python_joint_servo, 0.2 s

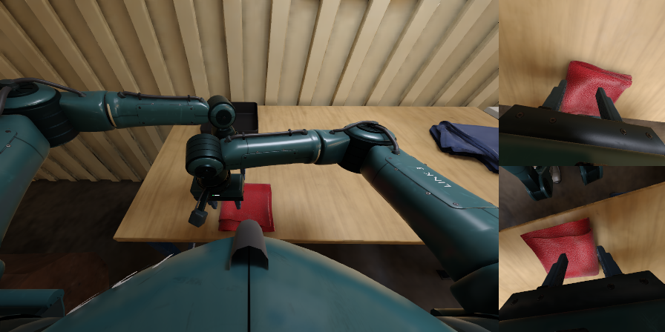R joints 77 2 -89 104 73 -99 103, 334 63 879, 11 -7 -99, 4 100 -6, 55. L joints 93 24 -103 95 100 -77 -112, 431 53 880, -12 -7 -99, -2 -100 7, 55. Torso joints 362. Base. Head 0 48. Camera 108 1 1288, 67 0 -74, 0 -100 0
right.servo_j([1.347, 0.039, -1.545, 1.822, 1.266, -1.729, 1.802])
right.gripper.move(0.055)
left.servo_j([1.618, 0.418, -1.791, 1.661, 1.738, -1.346, -1.958])
left.gripper.move(0.055)
torso.move(0.362)
base.move(0.000, 0.000, 0.000)
head.move(-0.002, 0.839)

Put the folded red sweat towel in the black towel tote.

right.servo_j([1.324, -0.020, -1.587, 1.739, 1.239, -1.722, 1.786])
left.servo_j([1.575, 0.476, -1.800, 1.679, 1.711, -1.293, -1.995])
